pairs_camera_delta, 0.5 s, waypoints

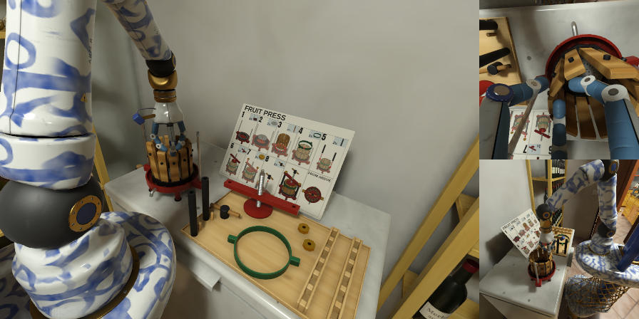R -210 -32 691, -2 90 44, -38 -42 83, 29, tips 0 -23 146, 19 12 146, -19 11 146. Base. Camera 514, 5 -86 -50

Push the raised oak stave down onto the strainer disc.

position x=-31 y=-50 z=-20 rotation rx=-0.4 ry=+26.9 rz=+10.8 grip=+2 thumb thumb_x=+0 thumb_y=+0 thumb_z=+0 index index_x=+1 index_y=+0 index_z=+0 middle middle_x=+0 middle_y=+0 middle_z=+0
